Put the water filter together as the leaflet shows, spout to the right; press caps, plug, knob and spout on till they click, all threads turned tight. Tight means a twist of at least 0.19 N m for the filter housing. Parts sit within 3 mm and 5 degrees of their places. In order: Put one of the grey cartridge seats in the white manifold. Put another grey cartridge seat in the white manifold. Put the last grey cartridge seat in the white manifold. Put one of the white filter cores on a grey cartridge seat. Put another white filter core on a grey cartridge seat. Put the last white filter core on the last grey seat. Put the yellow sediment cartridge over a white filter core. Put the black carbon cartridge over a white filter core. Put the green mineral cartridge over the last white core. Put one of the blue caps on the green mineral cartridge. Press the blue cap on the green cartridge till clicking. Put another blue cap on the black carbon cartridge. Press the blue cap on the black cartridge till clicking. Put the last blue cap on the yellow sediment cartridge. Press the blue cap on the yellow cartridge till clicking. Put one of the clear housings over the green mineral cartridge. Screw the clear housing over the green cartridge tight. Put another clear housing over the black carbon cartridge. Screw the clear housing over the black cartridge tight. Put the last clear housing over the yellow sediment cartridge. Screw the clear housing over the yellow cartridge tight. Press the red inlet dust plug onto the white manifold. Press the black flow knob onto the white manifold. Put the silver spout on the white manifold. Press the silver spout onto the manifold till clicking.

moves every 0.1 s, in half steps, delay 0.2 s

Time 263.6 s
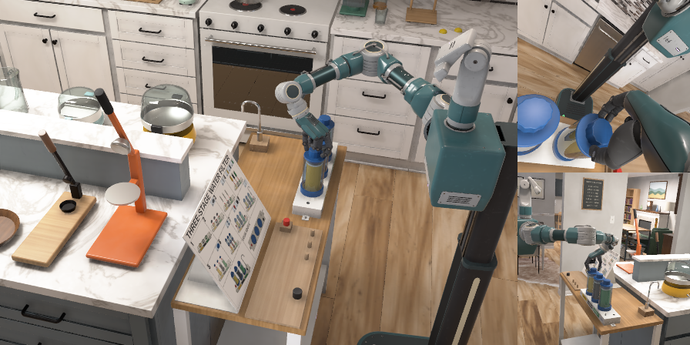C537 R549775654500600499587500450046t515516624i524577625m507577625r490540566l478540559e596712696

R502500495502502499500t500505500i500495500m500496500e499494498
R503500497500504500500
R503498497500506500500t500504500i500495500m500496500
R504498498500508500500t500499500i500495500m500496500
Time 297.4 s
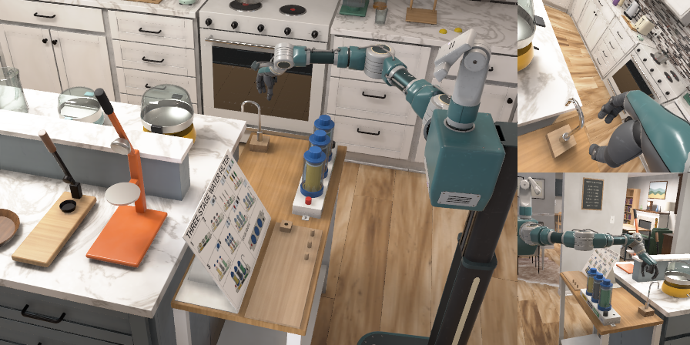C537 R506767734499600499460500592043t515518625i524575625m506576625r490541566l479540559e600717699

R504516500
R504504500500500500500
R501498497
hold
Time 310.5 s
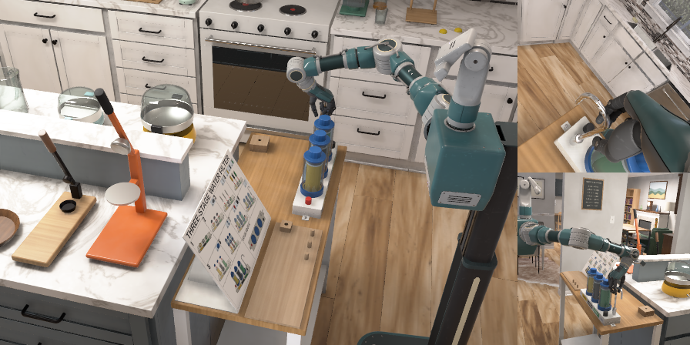C537 R561784726501600500599499511022t515529624i524565626m506565625r490540562l478539558e610713703

Rr500500502
R505492496t500494500i500505500m500506500r500500502
R507482495i500507500m500507500r500500502
R507466497
R506450498
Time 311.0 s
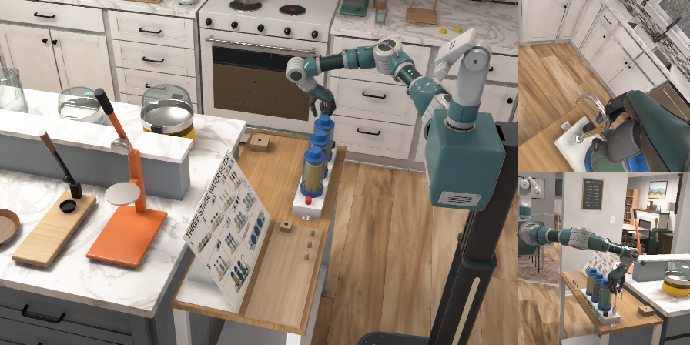C537 R561784726501600500599499511025t515527624i524567626m506567625r490540565l479539559e611713703

R504444498500488500500t500499500
R503448501500466500500e514480503
R504462505500440500500
R504478505500418500500
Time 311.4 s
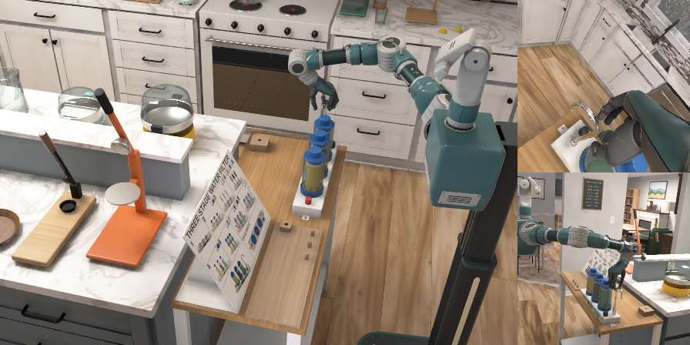C537 R561775726500600500599500513035t515522624i524572626m506572625r490540566l479539559e613711704

R505490507502404499500
R503496507502396499500
R503498507500396500500
R503498507500396500500
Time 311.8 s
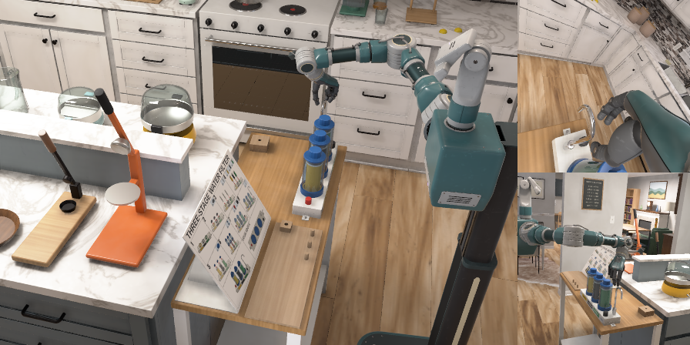C537 R562771728500600500579500561036t515522624i524573626m506572625r490540566l479539559e623711706

R504498509500396500500
R506498508500396500500
R506498508500396500500
R506500508500396500500
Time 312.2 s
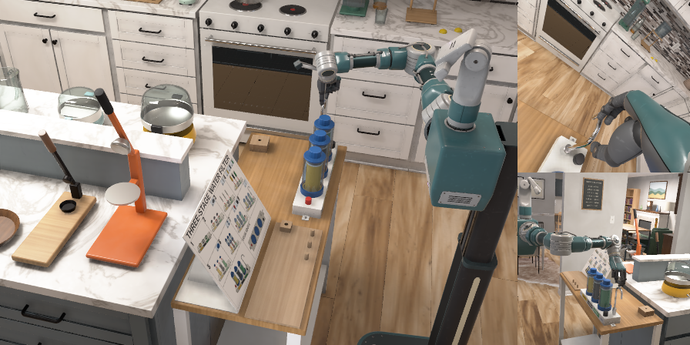C537 R562770730500600500519500598036t515522624i524573626m506572625r490540566l479539559e640719708

R506500508500396500500
R506500508501396502500
R507498510501400502500
R507498510499408503500
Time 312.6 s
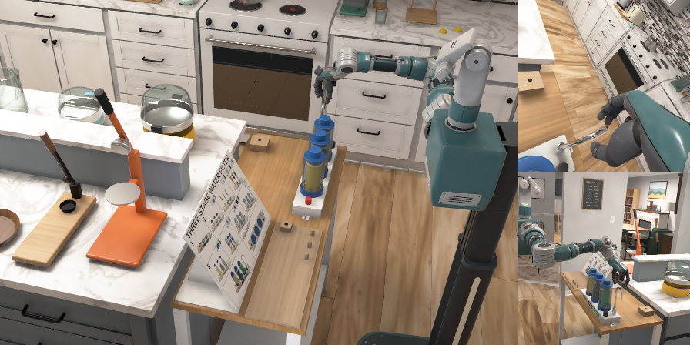C537 R563770732501600500449501586036t515522624i524573626m506572625r490540566l479539559e658731705

R503498507498426501500e511510495
R502498504498448501500e496510500
R500496500498470501500
hold
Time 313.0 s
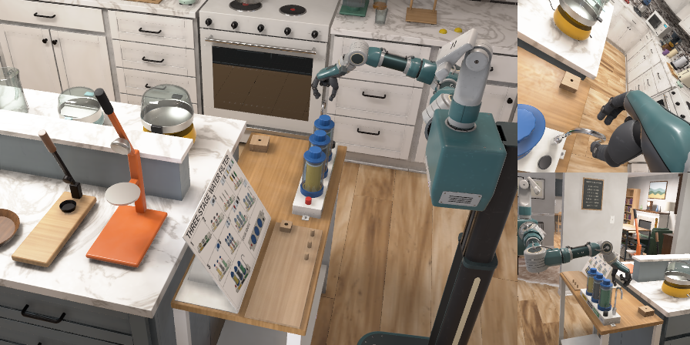C537 R564770734500600500408500540036t515522624i524573626m506572625r490540566l479539559e664734703

R503500497500496500500
hold
hold
hold
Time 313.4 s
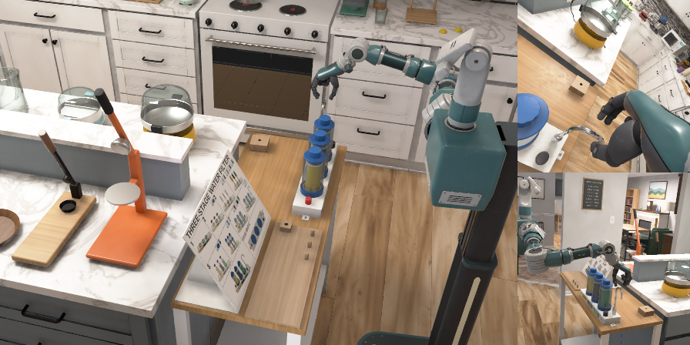C537 R563770735500600500404500527036t515522624i524573626m506572625r490540566l479539559e664735703

hold
hold
R499500498
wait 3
R495498498
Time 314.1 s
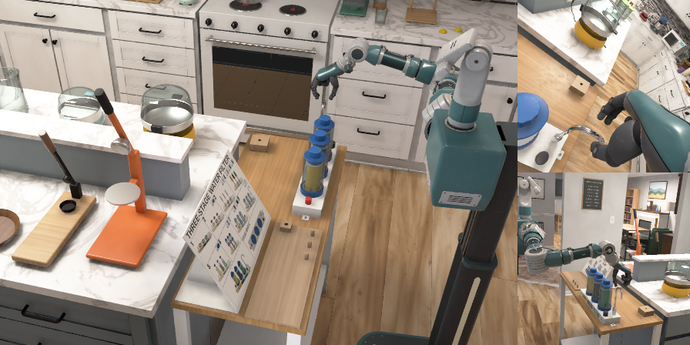C537 R563771735500600500404500527036t515522624i524573626m506572625r490540566l479539559e663735703

R487498499
R477500501500502500500
R473500503
R477500503
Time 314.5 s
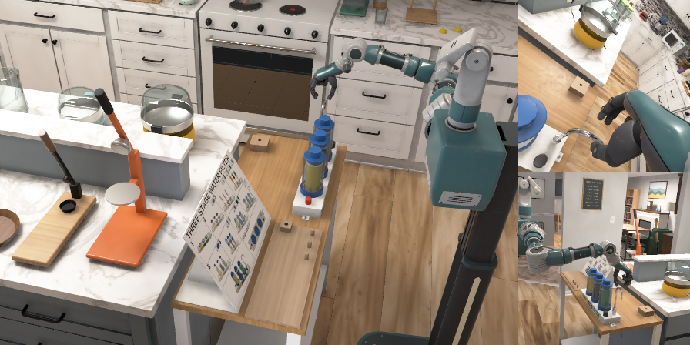C537 R561771735500600500404500527036t515522624i524573626m506572625r490540566l479539559e662734704

R486500502
R495502498
R501506497
R503512497
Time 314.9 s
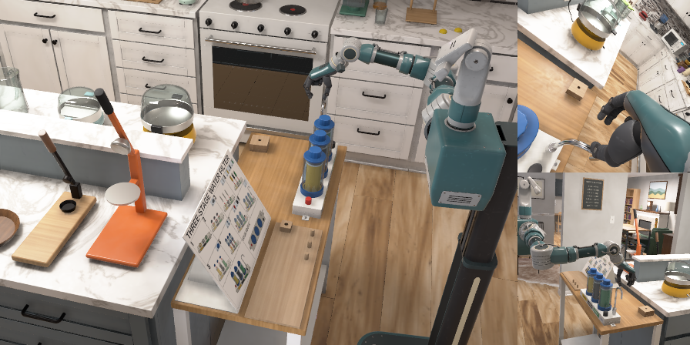C537 R557771736500600500404500528036t515522624i524573626m506572625r490540566l479539559e658731705

R503516497
R501518497
R503524497
R502528499
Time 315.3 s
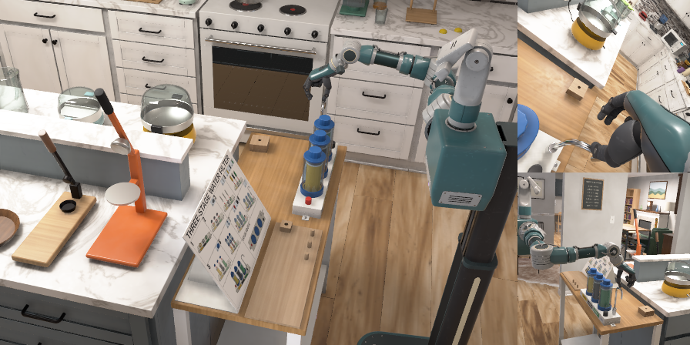C537 R557772736499600500404499528036t514521624i524573626m506572625r490540566l479539559e658731705

R502528499t503499501
hold
R503524501t504499502
R502512499t505498502
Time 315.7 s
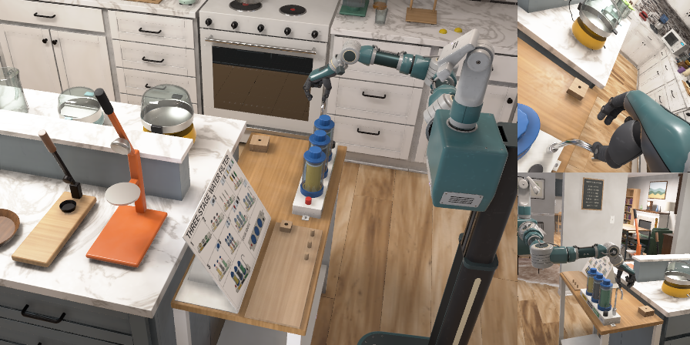C537 R557773736500600500404500527035t512522623i524573626m506572625r490540566l479539559e658730705

R502502499
R501500497t504498501
Rt503499501
R504502494
